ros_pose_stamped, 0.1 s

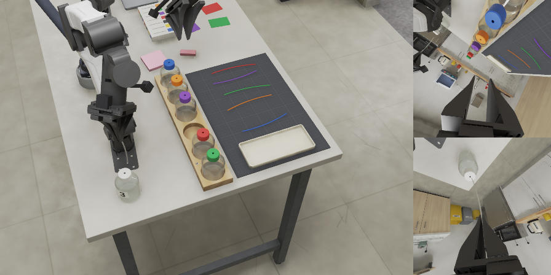R 68 -472 239, -25 -54 -80, 84 -54 10, 2. L 294 -104 204, 9 -84 -53, 87 33 -37, 30. Camera 114 -1186 1096, 14 61 -78, 97 -23 -1
right_pose: {position: {x: 0.0685, y: -0.4723, z: 0.2388}, orientation: {x: 0.840, y: 0.442, z: -0.251, w: 0.190}}
right_gripper: {position: 0.0024}
left_pose: {position: {x: 0.2943, y: -0.1038, z: 0.2036}, orientation: {x: 0.422, y: 0.766, z: -0.396, w: 0.280}}
left_gripper: {position: 0.0296}

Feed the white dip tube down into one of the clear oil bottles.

right_pose: {position: {x: 0.0635, y: -0.4726, z: 0.2402}, orientation: {x: 0.843, y: 0.432, z: -0.258, w: 0.191}}
right_gripper: {position: 0.0015}
left_pose: {position: {x: 0.2943, y: -0.1039, z: 0.2033}, orientation: {x: 0.422, y: 0.766, z: -0.396, w: 0.280}}
